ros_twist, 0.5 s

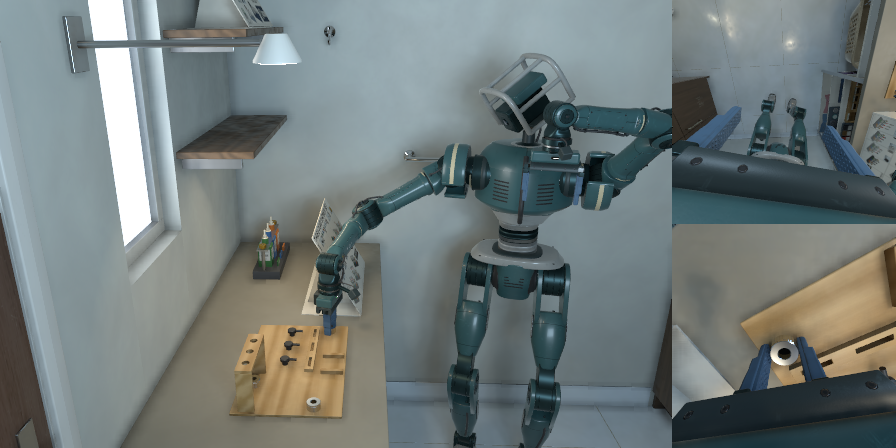R 478 -505 822, 0 0 -100, 100 2 0, 35. L 411 68 1261, 0 0 -100, 0 -100 0, 110. Base. Camera 1874 10 1683, -89 -31 -34, -33 94 -1

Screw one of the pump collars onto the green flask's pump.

right_twist: {linear: {x: -0.003, y: 0.003, z: 0.025}, angular: {x: 0.00, y: 0.00, z: 0.00}}
right_gripper: {position: 0.000}
left_twist: {linear: {x: 0.000, y: 0.000, z: 0.000}, angular: {x: 0.00, y: 0.00, z: 0.00}}
left_gripper: {position: 0.110}
cmd_vel: {linear: {x: 0.000, y: 0.000}, angular: {z: 0.000}}
